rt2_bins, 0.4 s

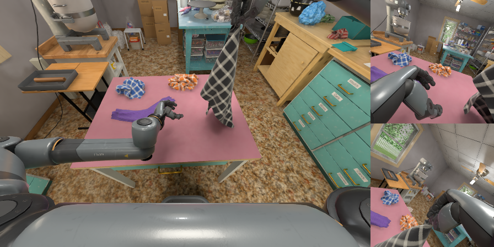R 567 -151 579, 34 23 -91, 75 52 41, 0, tips 15 46 120, 24 53 123, 6 56 123, -13 51 121. L 496 38 272, 42 -68 -61, -85 -52 0, 49, tips 17 -15 124, 27 -80 125, 6 -81 125, -16 -81 121. Base. Head 0 54. Camera 123 0 696, 58 0 -81, 0 -100 0

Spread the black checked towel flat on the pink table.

0 128 128 128 128 128 128 255 128 128 128 128 128 128 128 128 128 128 128 128 142 81 107 106 119 155 128 128 129 128 128 129 128 128 129 128 128 129 128 128 128 128 128 128
